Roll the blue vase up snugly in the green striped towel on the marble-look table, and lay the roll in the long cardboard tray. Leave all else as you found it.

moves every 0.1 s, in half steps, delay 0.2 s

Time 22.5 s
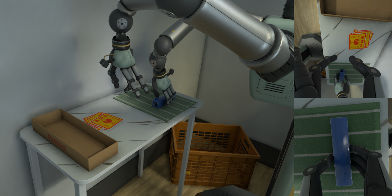C526 R528628514521594527578501437039t500469645i523526647m500526646r477526647e566520527 L481588447502599510422495563030t500525645i523397629m500477647r477399630e516506377

Rt500489500i500510500m500510500r500511500
Rt500492500
Rt500496500i500505500m500505500
Rt500500501
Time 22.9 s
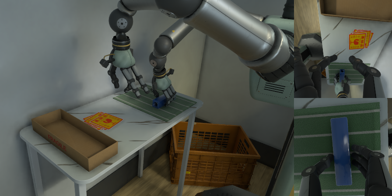C526 R528628514521594527578501437053t500463645i523533647m500533647r477534647e566520527 L481588447502599510422495563030t500525645i523397629m500477647r477399630e516506377

R502496500
R498480496t500501500
R497462492498500502500
R498448494492500505500
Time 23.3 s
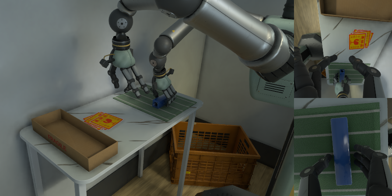C526 R527626513521594527578501437058t500461645i523536647m500536646r477537647e566519527 L481588447502599510422495563030t500525645i523397629m500477647r477399630e516506377

R502440500485500511500
R504434504479500517500
R506438504479500517500
R504460502485500511500
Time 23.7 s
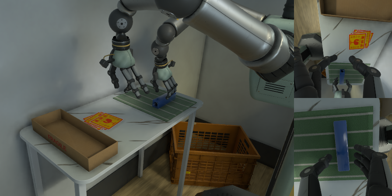C526 R527616512515597520578501437057t500462645i523536647m500536646r477537647e570513532 L481588447502599510422495563030t500525645i523397629m500477647r477399630e516506377

R502486500
hold
hold
hold
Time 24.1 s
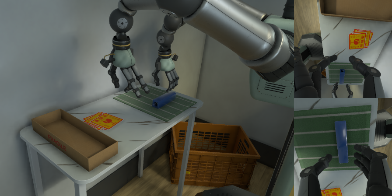C526 R527609512508599511578500438057t500462645i523536647m500536646r477537647e577507543 L481588447502599510422495563030t500525645i523397629m500477647r477399630e516506377

hold
hold
R504500502
hold
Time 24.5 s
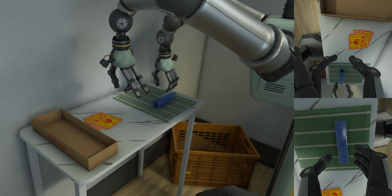C526 R527609512508599511578500437057t500462645i523536647m500536646r477537647e577507543 L481588447502599510422495563030t500525645i523397629m500477647r477399630e516506377

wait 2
Rt500498501i500504501m500502501r500504501
Rt500489503i500516501m500511502r500515501
Rt500478503i500544495m500524502r500544495
Rt500469501i500552489m500532500r500552489
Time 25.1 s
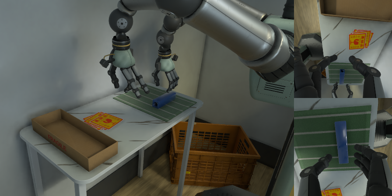C526 R527609513509599511578500437059t500461645i523539647m500538647r477539647e577507543 L481588447502599510422495563030t500525645i523397629m500477647r477399630e516506377

Rt500471498i500542487m500527498r500542487
Rt500481497i500523489r500523488
Rt500490497i500513491r500512491
Ri500509493r500508493
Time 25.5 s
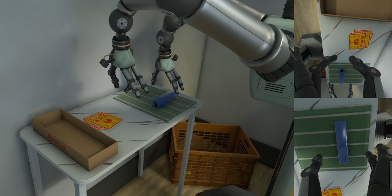C526 R527609513509599511578500437126t500428647i523594636m500572647r477594636e577507543 L481588447502599510422495563030t500525645i523397629m500477647r477399630e516506377

Rt500498499r500506495
R506498502t500502500m500497500 L508502505
R512498503500500502500t500505502i500501499m500491503r500501500 L515506509500500502500
R520500503500500504500t500501500i500502498m500500499r500500499 L527512514
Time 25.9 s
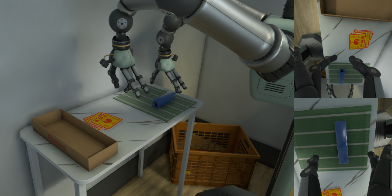C526 R527609513509599511578500437126t500425645i523601631m500574647r477602630e577507543 L481588447502599510422495563030t500525645i523397629m500477647r477399630e516506377

R528502504500500506500t500503499m500499499 L539518521500500502500
R532502506498500506500t500505499i500502498m500497498r500501499 L542524525500500504500
R534502506498500506500t500508499m500492499 L544526525500500504500
R534502506500500506500t500510499m500490499e518494523 L545526523500500504500
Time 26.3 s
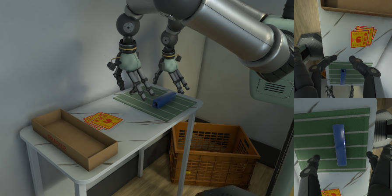C526 R532610513505599511578503437121t500430646i523601631m500568647r477599632e581507549 L488593451499600510422493563030t500525645i523397629m500477647r477399630e515508377

R532502504500500506500t500509500m500490500e517494519 L543524523500500504500
R532502504498500506500t500508500m500490500e518498523 L545524523
R532502504498500506500t500506500m500489500 L544524525498500502500
R532502506t500506499m500488500 L544524525498500504500
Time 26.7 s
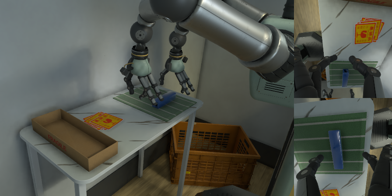C526 R538610514501599510578506437101t500439645i523600632m500558646r477601631e584506553 L496598456497600509423492563030t500525645i523397629m500477647r477399630e514509379

R534502506500500504500t500506499m500488500 L545524523500500504500
R532502506500500506500t500507499m500488500 L543524523e492500532
R532502504498500506500t500508500m500489500 L543524523500500502500
R534502504498500506500t500509500m500489500 L545526523500500504500
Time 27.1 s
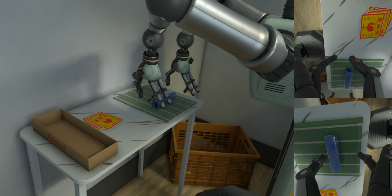C526 R544611515497600509578508437080t500446645i523600632m500544646r477601631e588505558 L505603461494599509423490563030t500525645i523397629m500477647r477399630e512510385

R532504506500500506500t500509500m500495500 L542524525500500504500
R530504504500498504500t500509500m500495500 L541524523
R530506504498500504500t500509500m500495500 L541524523500500502500
R528510504500500504500t500510500m500492500 L541522521500500502500
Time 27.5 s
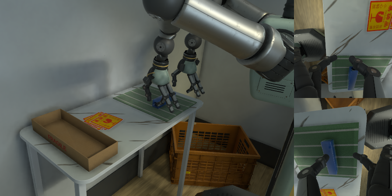C526 R552612517493599509577511438060t500456645i523600632m500533646r477601631e593506564 L515610467492599508423489563030t500525645i523397629m500477647r477399630e510510395

R528512504500500502500t500511500m500495500 L539520521
R528514504t500512500m500495500 L537520518500500502500
R526516504m500498500 L535520518
R526516504t500505499i500501499m500489498r500501499 L535520518e499506542
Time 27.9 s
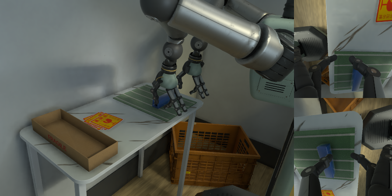C526 R556614517491599508577512438044t500466645i523600632m500527647r477601631e595507566 L522614471491599508423488563030t500525645i523397629m500477647r477399630e509512402

R526518504t500501500i500503498m500499500r500502498 L535520518e501506542
R526518504t500503500m500499500 L533520518
R526518502t500504499i500502498m500495499r500502498 L535520518
R522516501t500512497i500497502m500483494r500499501 L531516516
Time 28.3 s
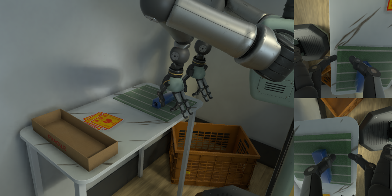C526 R562619518491599508577512438033t500472645i523601631m500522646r477600631e596510569 L530620476490599508423488563030t500525645i523397629m500477647r477399630e509513413

R516512501t500502500i500501499m500501500r500502498 L523512512
R512508501r500504497 L516508507
R506502500500500502500
Rt500498501m500505502r500502498
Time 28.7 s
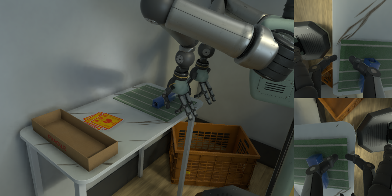C526 R566622519491599508577512438023t500477644i523601630m500518645r477600631e596512570 L536623479490599508423488563030t500525645i523397629m500477647r477399630e509516420

R500498498r500501499
hold
hold
hold
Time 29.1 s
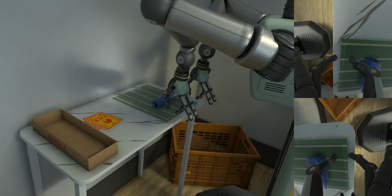C526 R566622519490599508577513438030t500475645i523602629m500523647r477603629e597512571 L536623479490599508423488563030t500525645i523397629m500477647r477399630e509516420

R500498496
hold
hold
R500498498
hold
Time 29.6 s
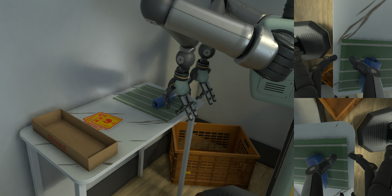C526 R566622518490599508577513438030t500475645i523602629m500523647r477603629e596512570 L536623479490599508423488563030t500525645i523397629m500477647r477399630e509516420

R500500498
R502514498e492506497 L498514500
R502534498 L494532500
R500540498 L494536500
R500534498 L496530500
R502524498 L498520500
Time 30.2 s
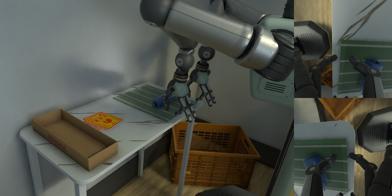C526 R566627518490599508577513438030t500475645i523602629m500523647r477603629e593516570 L535627479490599508423488563030t500525645i523397629m500477647r477399630e508520421

R502516498 L502514498
R502510498 L502508498
hold
Lm500498501
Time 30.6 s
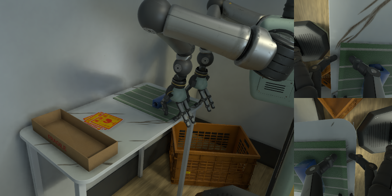C526 R566632518490599508577513438028t500475645i523602629m500521646r477603629e592519569 L534631479490599508423488563029t500525645i523397629m500478646r477399630e507522421

Rm500503502
Rt500501500 Lm500498501r500499499
R498506502m500502501 L498504502m500499501
R496506504t500504499i500499501m500496500r500498501 L496504504t500496499i500502501m500504499r500500499
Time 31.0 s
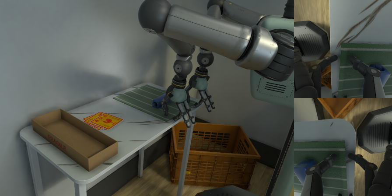C526 R566632518491599508577512438028t500475645i523602629m500521645r477603629e592519570 L534632479491599508423488563028t500525645i523397629m500479646r477399630e507522421

R494506506t500508498i500494505m500490498r500494505 L496504506t500492498i500506505m500511497r500502502
R494504506t500509497m500488497r500494505 L496504504t500491497i500506505m500513496r500505504
R496502506t500510497i500494505m500488497r500494505 L496500504t500491497i500506505m500512496r500506505
R498500504t500510497i500494505m500488496r500494505 L498498502t500490497i500506505m500512496r500506505
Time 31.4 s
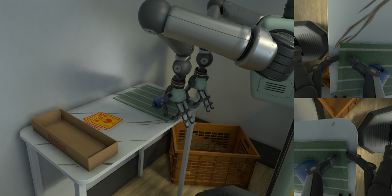C526 R564632519490599508577512438015t500481643i523598633m500513643r477598633e592519570 L533632480490599508423488563015t500520643i523402633m500487643r477402633e507523422

R500498502t500509498i500493505m500490497r500493505 L498498502i500507505r500506505
R498498502t500508499i500493505m500492498r500493504 L498498504t500493499i500507504m500507499
Rt500508498i500493504r500493504 L498498502t500493499i500507504m500506499
R500500500i500493504m500491497r500493504 Li500507504m500507498r500501501
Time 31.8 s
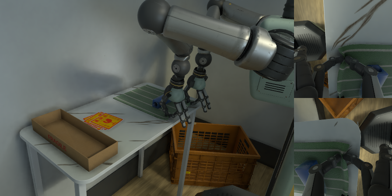C526 R564632520490599508577513438002t500487642i523591638m500507642r477590638e593519570 L532632480490599508423488563001t500513642i523410638m500494641r477410639e507523422

Rt500509497i500493504m500489496r500493504 Lt500492498i500507504m500508497
Ri500493504r500493504 Lt500491497i500507504m500509497
Ri500494503r500494503 Li500507503m500510496
Rr500495502
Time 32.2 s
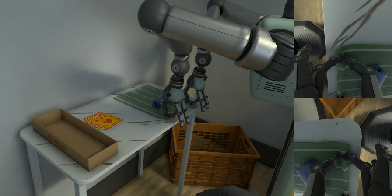C526 R563632520490599508577513438002t500488643i523583643m500507643r477582643e593519570 L532632481490599508423488563001t500512643i523417643m500494643r477411640e507522422

Rm500488495 Lt500491497m500511496
Rt500509496i500498501
R500488502 L500488502
R498474504 L496474504t500490496m500512495
R494464506t500510496 L494464506t500489496r500501500e506472494
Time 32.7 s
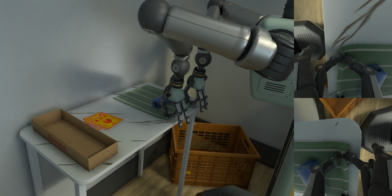C526 R563632520490599508577513438002t500488643i523579645m500507643r477577645e593519570 L532632481490599508423488563000t500512644i523422645m500494643r477411640e507522422

R491462507500500498500 L491462507498500498500
R487464513498500498500e520474503 L487464513r500501501
R479466519498500498500 L479466519498500498500t500489495m500513494r500505503
R472470522498500496500 L474470522498500498500r500505503
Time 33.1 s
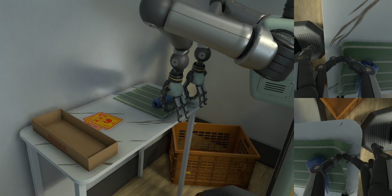C526 R562625522491599508577512438002t500488643i523578645m500507644r477577645e597513571 L530624482491599507423489563000t500512644i523422645m500494644r477412640e509516420

R468472526496500496500 L468472526496500496500r500502501
R464480528496500496500 L466480530496500496500r500501500
R464488530498500496500 L466488530496500496500r500501500
R464494528498500496500 L466494528r500502501
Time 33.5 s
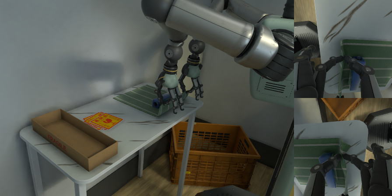C526 R556619526493600505577509437002t500488643i523578645m500507644r477577645e600511573 L524619487493600505423492563000t500512644i523422645m500494644r477416643e510514421

R464498528496500498500 L466498528498500498500r500503502
R468502526496500498500 L468502526498500496500r500504502
R472506524498500498500 L470506524498500496500r500502501
R472508522498500498500 L472508522498502498500
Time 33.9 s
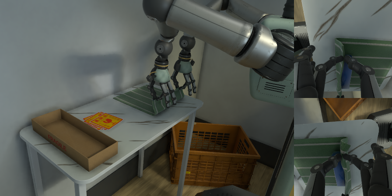C526 R547618534496600502578504437002t500488643i523578645m500507644r477577645e601512574 L516618494497600503423496563000t500512644i523422645m500494644r477418644e511515427

R475508520498500498500e485504489 L475508520498500498500r500501500
R479508517500500498500e485504489 L481508519
R481506513500500498500e486508493 L483508515498500500500
R489504507e490510497 L489504507r500501500
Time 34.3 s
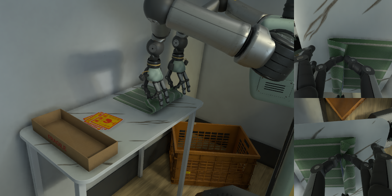C526 R541620539499600501578502437002t500488643i523578645m500507644r477577645e598513572 L510620499499600501422499563000t500512644i523422645m500494644r477421645e512517432

R498502504e494504498 L496500502
hold
hold
R500498498
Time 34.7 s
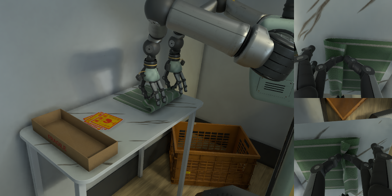C526 R539621540500600501578501437002t500488643i523578645m500507644r477577645e597514572 L507621501500600500423500563000t500512644i523422645m500494644r477422645e512518434

Rt500510496 Lt500489495
Rt500507497i500504498m500492496r500505498 L500498500t500492496i500495498m500509496r500496498
R500498500t500502500i500514492m500499500r500516492 L498498502500500498500t500497499i500485492m500502500r500487493
R498498502t500493501i500517490m500509502r500519489 L498498502t500505500i500480489m500491502r500481489
R496500504t500496501i500520487m500507503r500515490 L498500502500500500500t500502501i500483489m500493503r500482489
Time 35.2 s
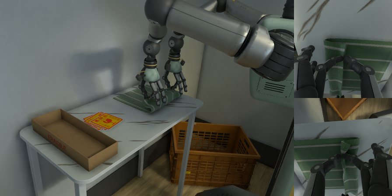C526 R539621540499600501578501437002t500488643i523580644m500508644r477580644e597514572 L507621501500600500423500563000t500512644i523420644m500494644r477420644e512518434

R494500506t500492501m500511503r500508494 L494500506t500507501i500488491m500490502r500486490
R490498505t500497501i500508493m500504502r500506495 L491498507t500503501i500493494m500496501
R487498507t500495500m500505500 L489498509t500505500m500495500
R487496511t500499500m500500499 L487496509t500501500m500499500
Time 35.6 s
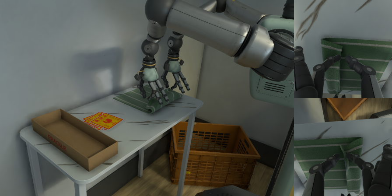C526 R537621542499600501578501437018t500482645i523601631m500517647r477597634e597514571 L506621503500600500423500563013t500516645i523399631m500485647r477399630e512518435

R487490511t500496500m500503499r500504496 L487490509t500504500m500497500
R491484507500500500500t500499500m500501500 L491484507t500501500m500499500
R500474500t500495500m500505500 L498474500t500504500m500496500
R509466493t500498500m500501500r500502498 L509468493t500501500m500499500e504480494
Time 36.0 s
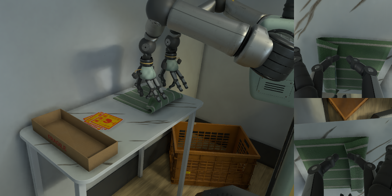C526 R535620544500600501578501437022t500479645i523602629m500519646r477598633e596514571 L503619505500600500423500563018t500519645i523397629m500483647r477399630e513518437

R513472483496500500500t500495500m500504500r500505495 L521474489502500498500t500504500m500496500e503482490
R516488475494500502500t500498500m500501500 L531488492502500494500t500501500m500499500
R518498471492500501500t500496500m500505500 L532496494503500492500t500504500m500496500
R516498471490500501500t500499500m500501500 L534498494503500490500t500501500m500499500
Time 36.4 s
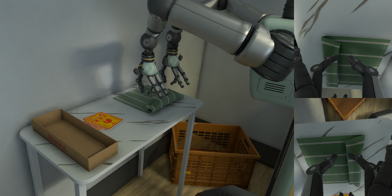C526 R536614542500600499578499437029t500476645i523602629m500522646r477597634e598511571 L506614504501600501423501563023t500521645i523397629m500480647r477398630e514515435

R518498471490500501500t500496500m500504500 L537498492503500490500t500504500m500496500
R518498471492500501500t500499500m500501500 L537496492503502492500t500501500m500499500
R518496469492500501500t500495500m500504500 L535496492505500492500t500504500m500496500
R516496469492500501500t500499500m500501500e506502504 L535498492503500492500t500501500m500499500
